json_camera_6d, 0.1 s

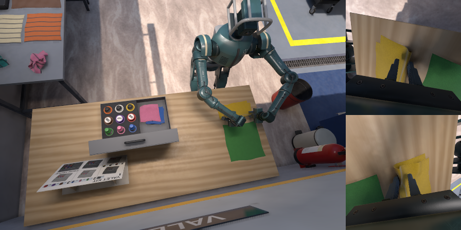R 415 17 1368, -16 -11 98, -11 -99 -13, 24. L 619 -7 1396, -16 -11 98, 10 99 13, 24. Base. Camera 1287, 10 -31 -94
{"right": {"position": [0.415, 0.017, 1.368], "rotation": [-0.982, 0.125, -0.142, -0.106, -0.986, -0.130], "gripper": 0.024}, "left": {"position": [0.619, -0.007, 1.396], "rotation": [0.982, -0.123, 0.143, 0.105, 0.986, 0.128], "gripper": 0.024}, "base": [0.000, 0.000, 0.000]}

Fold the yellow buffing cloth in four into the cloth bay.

{"right": {"position": [0.418, 0.016, 1.350], "rotation": [-0.982, 0.125, -0.141, -0.113, -0.990, -0.089], "gripper": 0.024}, "left": {"position": [0.621, -0.006, 1.376], "rotation": [0.987, -0.077, 0.143, 0.065, 0.994, 0.088], "gripper": 0.024}, "base": [0.000, 0.000, 0.000]}
